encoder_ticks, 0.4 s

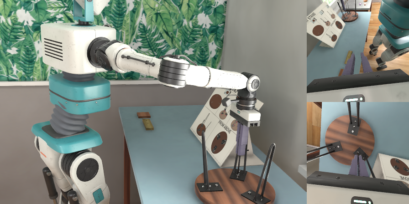R joints 24 89 -34 81 -89 80 -165, 359 -616 135, 0 0 -100, 41 91 0, 4. L joints 80 73 -75 106 130 -78 111, 387 204 288, -13 -70 -71, -98 18 0, 24. Torso joints 392. Base. Camera -637 -1308 666, 61 74 -29, 77 -63 3
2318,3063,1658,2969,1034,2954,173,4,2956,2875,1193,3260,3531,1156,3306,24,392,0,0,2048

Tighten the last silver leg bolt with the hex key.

2311,3056,1652,2965,1031,2941,185,0,2956,2875,1193,3260,3531,1156,3306,24,392,0,0,2048
